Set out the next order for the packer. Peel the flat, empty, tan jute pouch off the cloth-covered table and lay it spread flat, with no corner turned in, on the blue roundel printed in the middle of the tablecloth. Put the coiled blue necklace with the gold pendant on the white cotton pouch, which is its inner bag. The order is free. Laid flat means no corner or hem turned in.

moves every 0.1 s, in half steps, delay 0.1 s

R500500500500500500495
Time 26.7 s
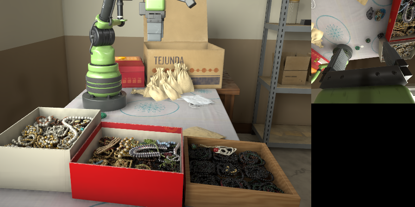C518 R498518476500600500492500400094

R508510498500514500500
R521524493500538498495
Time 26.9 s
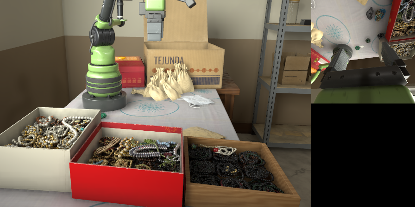C518 R498518476500600500492500400089

R535538490500558498500
R541546489498570498496
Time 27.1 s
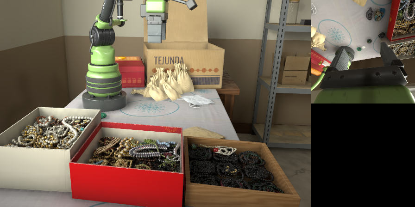C518 R500520476500600500481500402084

R542550488498574498500
R542552488497574497495
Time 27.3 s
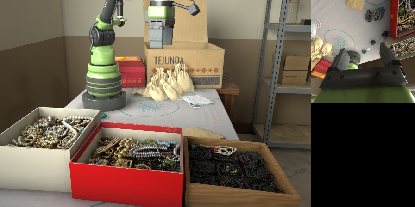C518 R503524475500600499462499408080

R542552488499574496500
R542552488499574496496
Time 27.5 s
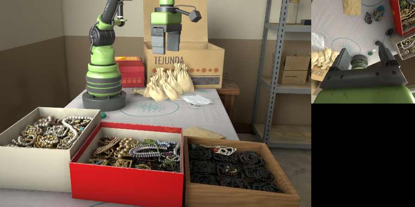C518 R507528474501600498443499418075

R542554488499576496500
R542556488499576496495
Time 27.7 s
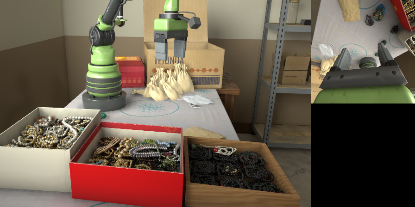C518 R510533473501600498427500432071

R542558488499574496500
R542558488501574496495
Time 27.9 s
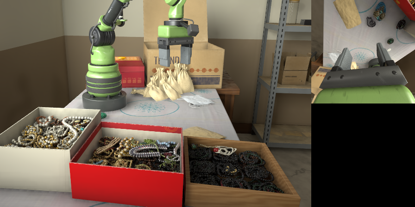C518 R514537472502600497414500449066

R542560488501574494500
R542562488501576494496
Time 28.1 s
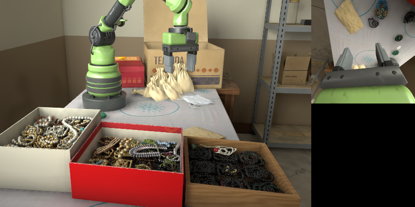C518 R517542471502600497405501468061

R542564488499574494500
R542566488499574496495
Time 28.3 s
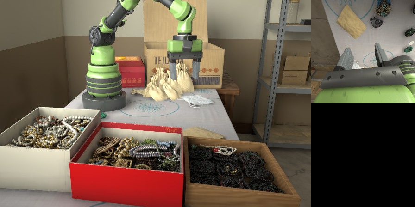C518 R521547470503600497401503489057

R542568488501574496500
R542570488501576494496
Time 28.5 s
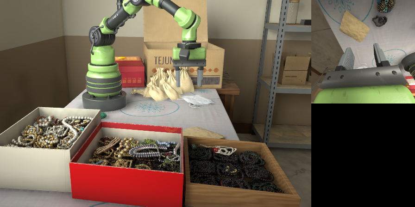C518 R524553469503600496401504510052

R542574488501576494500
R542576488501574494496
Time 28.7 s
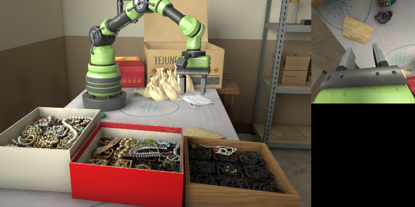C518 R528559468504600495405505531048

R542578488501572494500
R541578489501570494500
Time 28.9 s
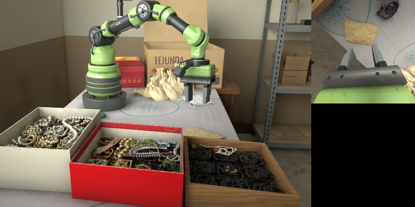C518 R532565467504600495414506551044

R531562491501554494500
R517538494501532496500
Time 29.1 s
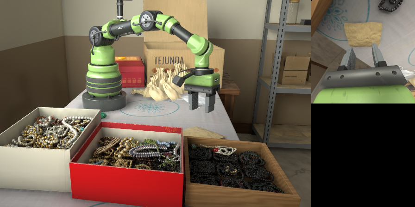C518 R535572466505600494426508567044

hold
hold
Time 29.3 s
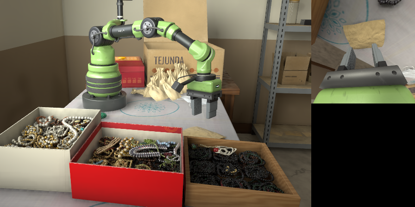C518 R536575466505600494432508573044

hold
R500504500
R496528501500500502500
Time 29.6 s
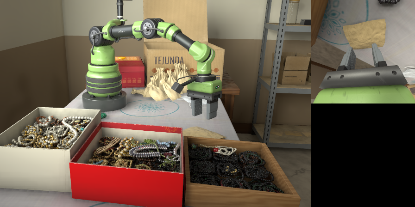C518 R536575466506600494433508573044

R492556500503502503500
R492574500
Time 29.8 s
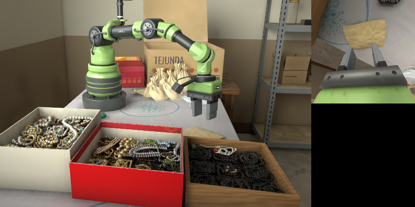C518 R536576466506600494433508573044

R494576499
R496560501
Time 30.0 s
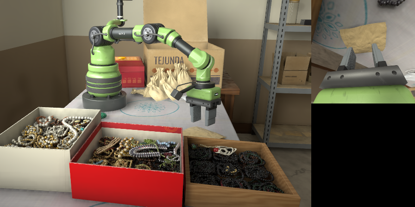C518 R535582466504600495433507574044

R498542500
R497524503502500502500
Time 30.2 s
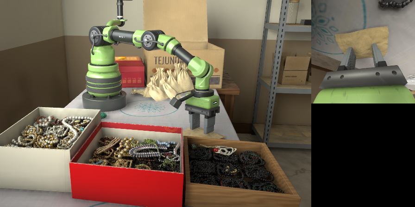C518 R535588466504600495433506574044

R495512505503500503500
R490508509505500505500
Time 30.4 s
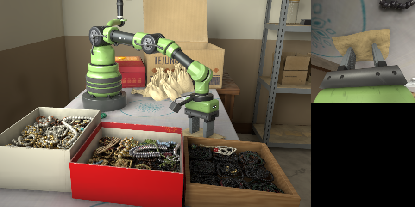C518 R535590466504600495433506574044

R488508511505500505500
R486508511507500505500
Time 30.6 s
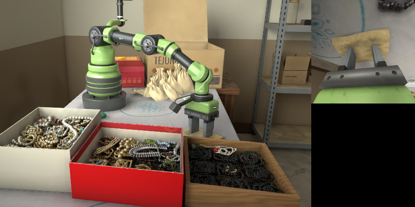C518 R534590466503600496433505574044

R488510511505500505500
R492508508
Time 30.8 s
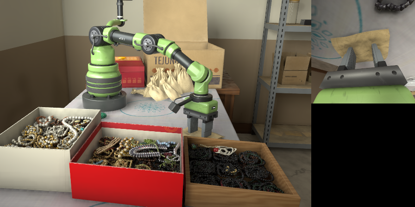C518 R533590467502600498433502574044

hold
hold
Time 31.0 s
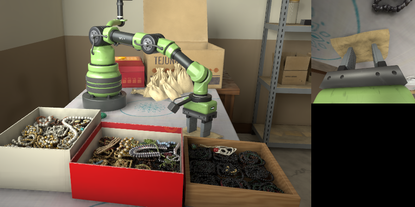C518 R533590467501600499433501574044

hold
R497508503500500500492
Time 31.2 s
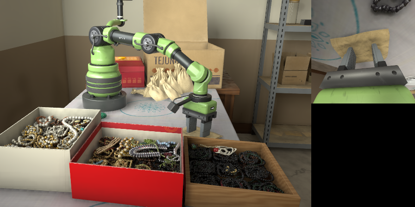C518 R533590468500600499433501574044

R496508501500500500490
R496508499500500500490
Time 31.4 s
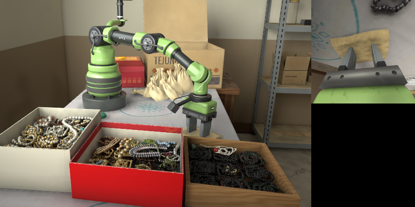C518 R532590468500600500433500574037

R495506497500500500490
R497506497500500500490
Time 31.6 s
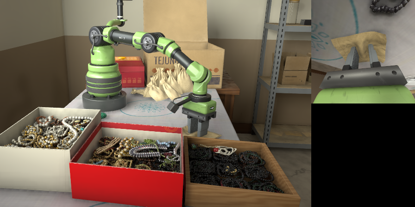C518 R532590468500600500433500574028

R497504497500500500490
R498504498500500500491
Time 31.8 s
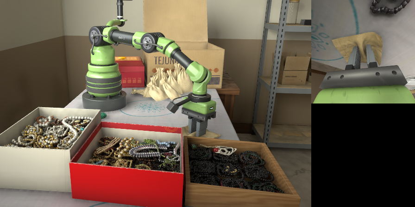C518 R532590468500600500433500574018

R496504499500500502492
R496502499500498502495
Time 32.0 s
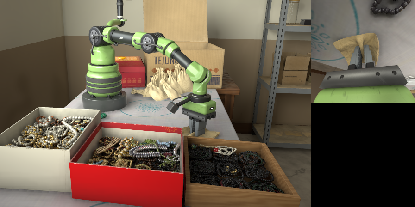C518 R532590467501600500433500574010

R496502499500498502495
R498500500
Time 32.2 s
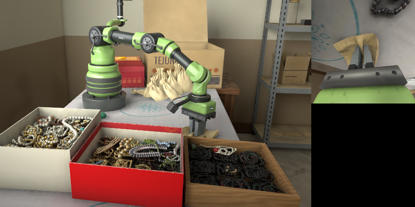C518 R532590467500600500433500574009

R498492500
R497470503500498500500
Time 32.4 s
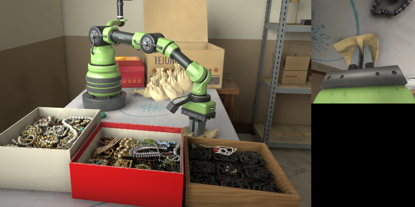C518 R532590467500600500433500574008

R497442507500492500500
R494418512500484500500
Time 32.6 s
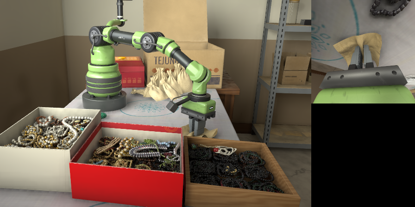C518 R531589467500600500432500574008

R492412518500478500500
R491434516500482500500
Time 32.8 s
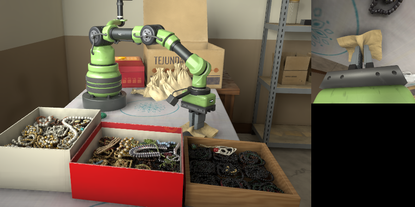C518 R531583468500600500430500571008

hold
R498488502500496500500
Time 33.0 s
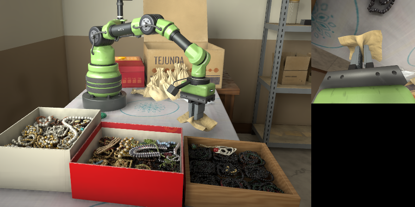C518 R530576469500600500426500567008

R500498500
hold
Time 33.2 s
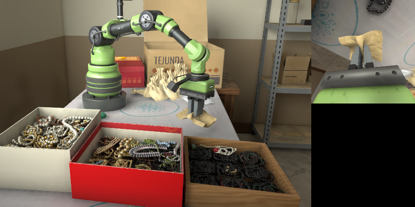C518 R530575470500600500425500566008

hold
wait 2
R488502529500492500500
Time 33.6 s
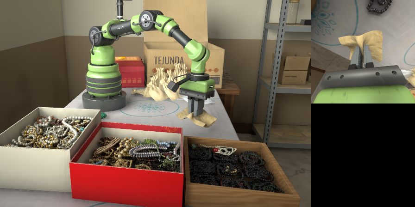C518 R530575470500600500424500565008

R473502562500484500500
R459502598500474500500
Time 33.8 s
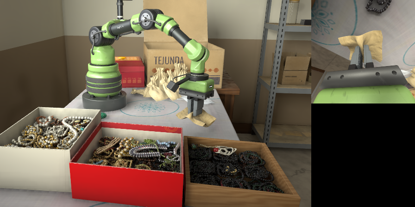C518 R529575472500600500423500564008

R449502616500470500500
R445504627500466502500
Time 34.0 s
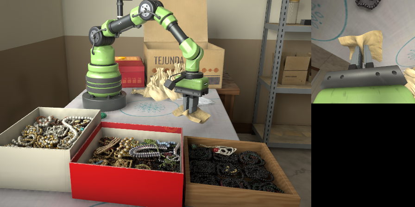C518 R526575480501600499418501558008

R442504632502466502500
R442504632502464502500
